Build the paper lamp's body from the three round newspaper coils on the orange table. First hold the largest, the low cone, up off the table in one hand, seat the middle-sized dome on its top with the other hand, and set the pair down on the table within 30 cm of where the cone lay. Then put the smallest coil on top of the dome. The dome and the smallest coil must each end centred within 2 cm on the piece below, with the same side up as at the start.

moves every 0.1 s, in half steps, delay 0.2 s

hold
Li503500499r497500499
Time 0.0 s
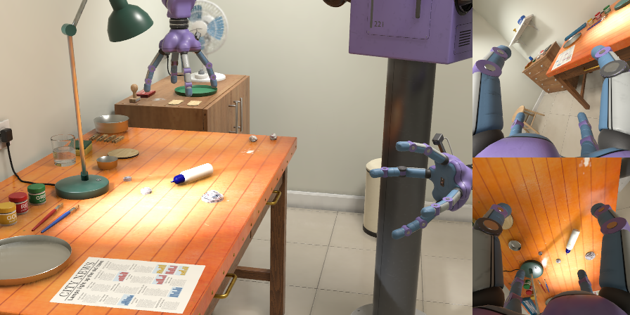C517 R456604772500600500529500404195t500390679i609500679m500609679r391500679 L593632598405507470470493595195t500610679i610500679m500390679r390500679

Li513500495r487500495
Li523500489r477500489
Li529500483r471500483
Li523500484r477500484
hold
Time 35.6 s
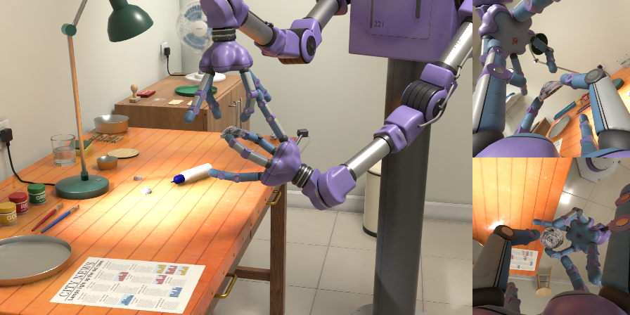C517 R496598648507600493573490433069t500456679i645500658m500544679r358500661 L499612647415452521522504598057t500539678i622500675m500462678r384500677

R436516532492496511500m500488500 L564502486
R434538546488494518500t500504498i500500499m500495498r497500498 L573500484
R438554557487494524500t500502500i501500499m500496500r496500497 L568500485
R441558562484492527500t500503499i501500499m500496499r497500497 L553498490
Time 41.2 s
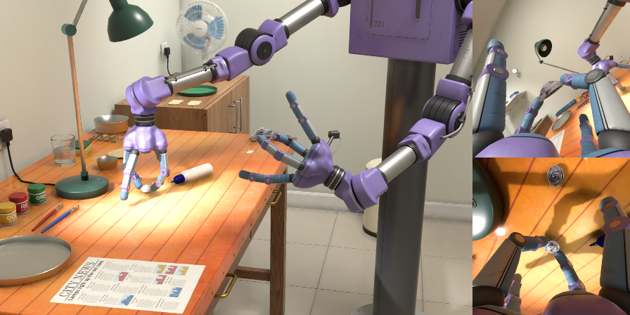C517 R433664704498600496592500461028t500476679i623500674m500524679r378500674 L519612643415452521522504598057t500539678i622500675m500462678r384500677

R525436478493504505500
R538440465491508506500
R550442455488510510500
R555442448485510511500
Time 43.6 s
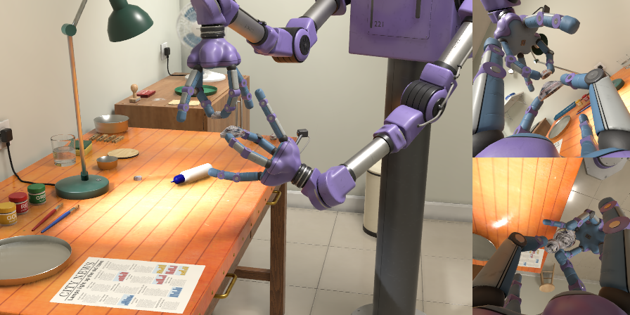C517 R488597650504599490573490433028t500476679i621500675m500524679r379500674 L499612647415452521522504598057t500539678i626500673m501462678r384500677

R500500500
R513500496
R532500492
R541508490498500502500
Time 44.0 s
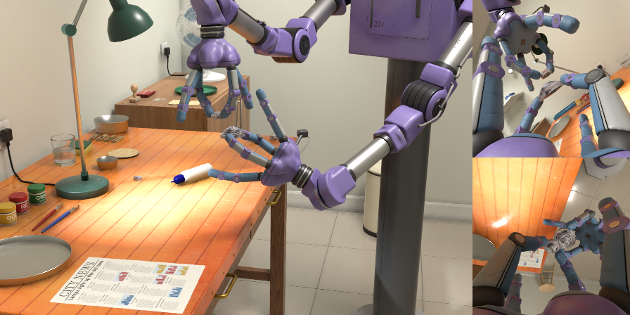C517 R488597650504599490573490433028t500476679i621500675m500524678r379500674 L499613647415452521522504598057t500539678i628500672m501462678r384500677

R536522491
R525526495
R511522496
R502514498
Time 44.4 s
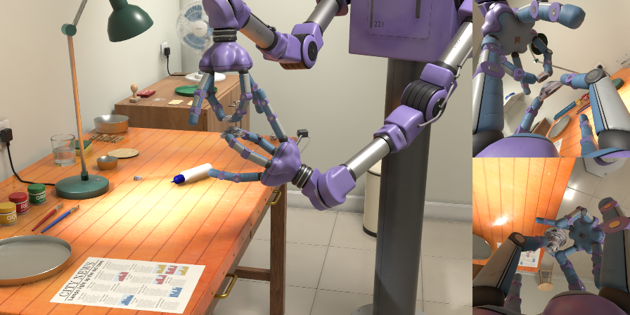C517 R496600648504599489573490433028t500476679i621500675m500524679r379500674 L499612647415452521522504598057t500539678i628500672m501462678r384500677

hold
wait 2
R500502500t500504498m499496498
Rt500501500m500499500
Rt500498500m500502500
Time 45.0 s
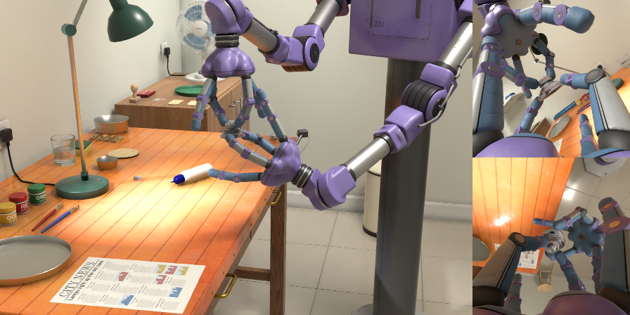C517 R496602648504599489573490433028t500476679i621500675m500524679r379500674 L499612647415452521522504598057t500539678i628500672m501462678r384500677

Rt500496500m500503500
R500502498t500493500i503500498m500506500r497500498
Rt500482500i514500492m500518500r487500492
R500504500t500481500i516500490m500519500r482500488
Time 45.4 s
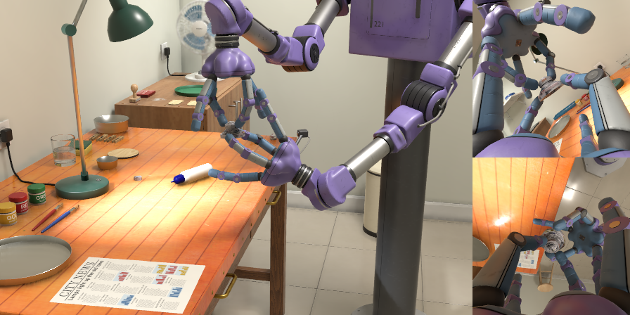C517 R496602648504599489573490433032t500474679i621500675m500526679r379500674 L499612647415452521522504598057t500539678i628500672m501462678r384500677

R500506500502500498500i516500489r482500488 Lm499508498
R502510500i512500491r488500491
R502512498i509500493r493500494
R502514498502500498500r496500497
